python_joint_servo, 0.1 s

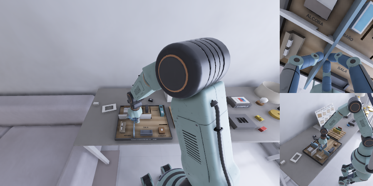R joints -11 19 120 0 30 120, 403 86 77, 5 4 -100, -34 -94 -5, 9, tips 0 -15 146, 9 7 146, -9 6 145. Torso joints 260. Base. Camera 51 181 692, 67 -26 -69, -36 -93 0
arm.servo_j([-0.184, 0.333, 2.087, 0.006, 0.516, 2.091])
arm.gripper.move(0.009)
arm.move_thumb(0.000, -0.015, 0.146)
arm.move_index(0.009, 0.007, 0.146)
arm.move_middle(-0.009, 0.006, 0.145)
torso.move(0.260)
base.move(0.000, 0.000, 0.000)

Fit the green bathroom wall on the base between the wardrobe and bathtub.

arm.servo_j([-0.185, 0.306, 2.080, 0.005, 0.550, 2.092])
arm.gripper.move(0.012)
arm.move_thumb(0.000, -0.014, 0.146)
arm.move_index(0.012, 0.008, 0.146)
arm.move_middle(-0.012, 0.007, 0.146)
